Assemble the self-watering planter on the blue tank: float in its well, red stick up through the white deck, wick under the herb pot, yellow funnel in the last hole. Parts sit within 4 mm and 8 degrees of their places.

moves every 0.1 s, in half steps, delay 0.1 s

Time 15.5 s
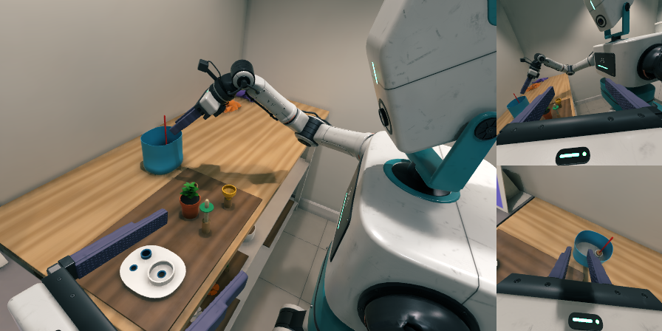C535 R456604428431572504504498600046e561599444 L493574306558507581581505441128e502623228

R517524384499462496507
R517524384501462496500
R518522388501464496507
R518522388499464496500
R518524388499462496506
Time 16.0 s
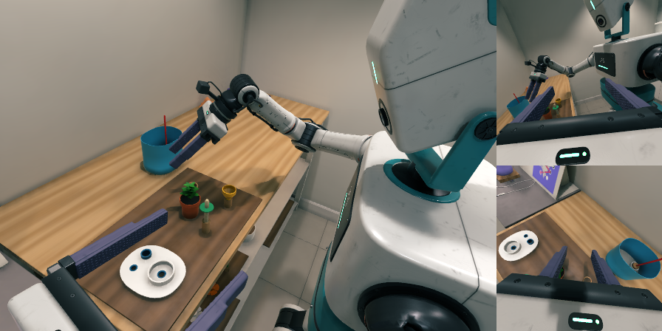C535 R460611397436575481469498595060e557603439 L493574306558507581581505441128e502623228

R518524388501462498500
R519524390501464498507
R520522389499464496500
R519524392499464496506e465516460
R517528392501466496500
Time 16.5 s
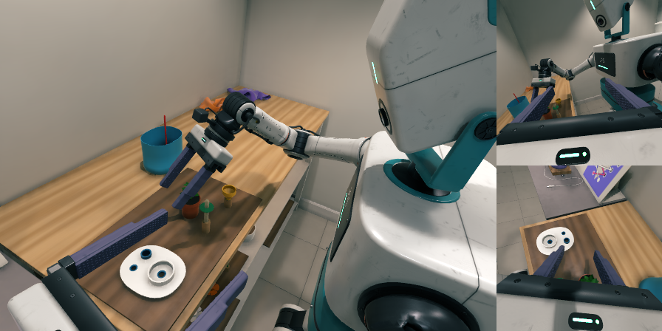C535 R465617369447576462441499581073e551606433 L493574306558507581581505441128e502623228

R516530396501468498500
R511532414499480498500
R505534434
R499532459
R497526482
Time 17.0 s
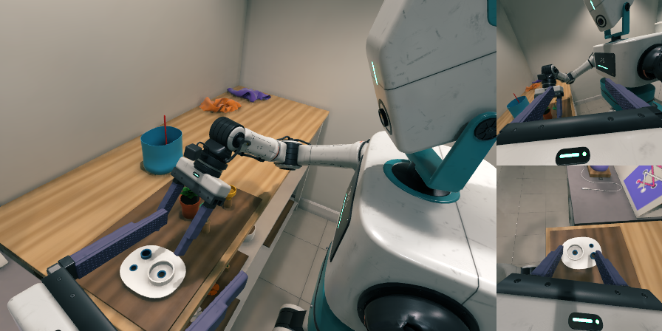C535 R469626342459578452424500565079e543610421 L493574306558507581581505441128e501623228

R497514495
hold
hold
hold
R498510499
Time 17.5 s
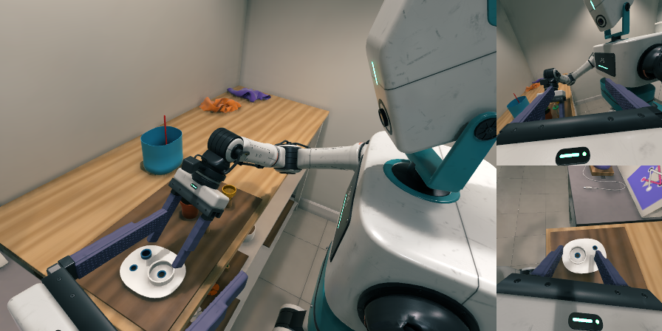C535 R468629341459578452424500565079e543611420 L493574306558507581581505441128e502623228

R495524495500500500494
R491538490
R490546486501500502492
R491542488
R491536490
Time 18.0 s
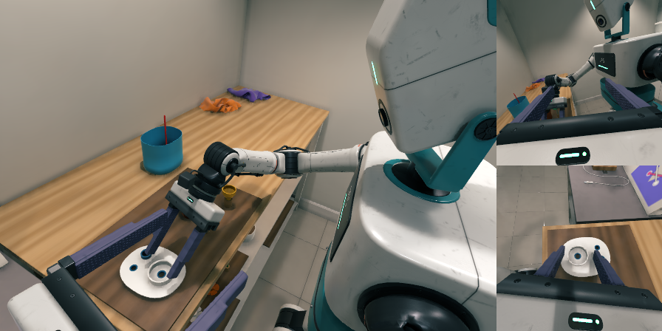C535 R466639338459578453424500565071e544616418 L493574306558507581581505441128e502623228

R492524494
R497518495
R499510496
hold
hold
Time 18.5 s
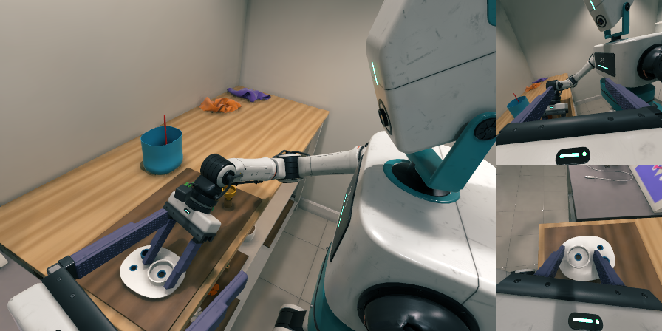C535 R465643337458577452424499565071e545617417 L493574306558507581581505441128e502623228

R500500500500502500473
hold
hold
hold
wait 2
R499486502500504500500
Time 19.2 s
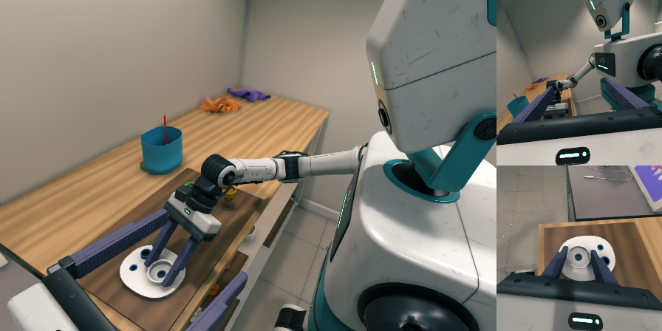C535 R465643337458577453425499566056e545617417 L493574306558507581581505441128e502623228

R497470505500510500500
R494448510500520500500
R491430521500530500500e482478496
R485424539500534500500
R481428555500536500500
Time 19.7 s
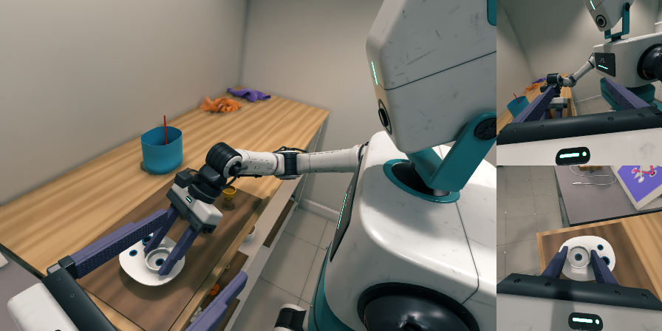C535 R463630341450577461438500579056e541612417 L493574306558507581581505441128e502623228

R479434568500536500500
R477444576500536500500
R475454585500538500500
R472460590500538500500
R474466590500536500500
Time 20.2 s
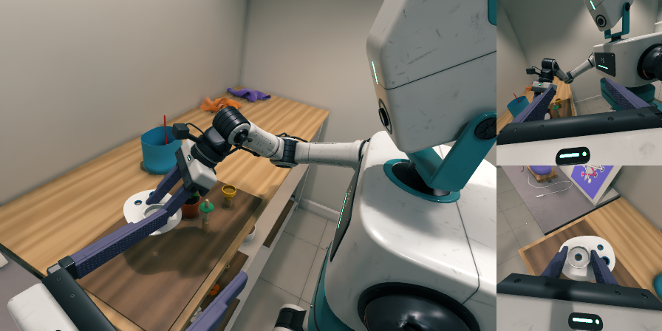C535 R457614362440577481470500595056e539603422 L493574306558507581581505441128e502623228

R473470592502538499500
R473476594502538499500
R475478593500536500500
R475480593501536502500e500486506
R475482595502538501500e497480505
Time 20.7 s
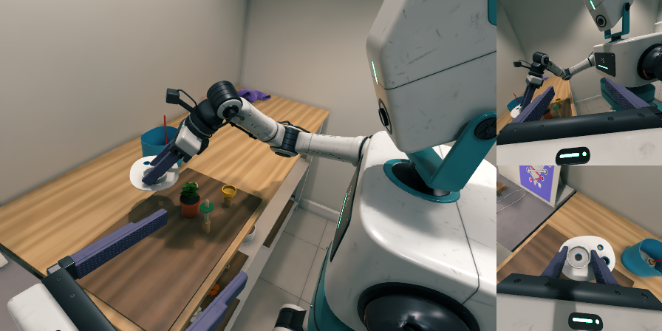C535 R450607387437578503505500600056e539597425 L493574306558507581581505441128e502623228

R475482593502538499500e500462515
R475480595500538500500e500456516
R475482595500538500500
R477484593501536502500e495464503
R479484592501536502500e492456502
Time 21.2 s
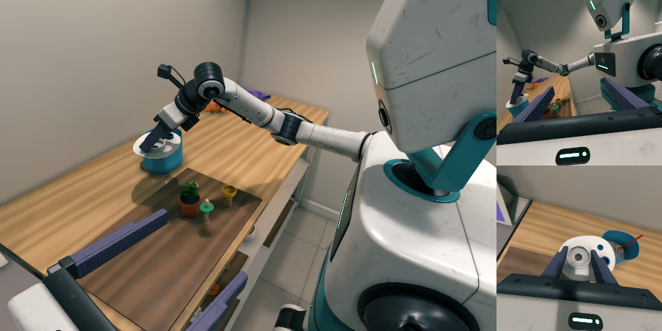C535 R442602414443578525540500592056e538587427 L493574306558507581581505441128e502623228

R477484595502536501500e488460493
R477486593502530499500e489466488
R478490589501524502500
R479494576501512502500
R481500561
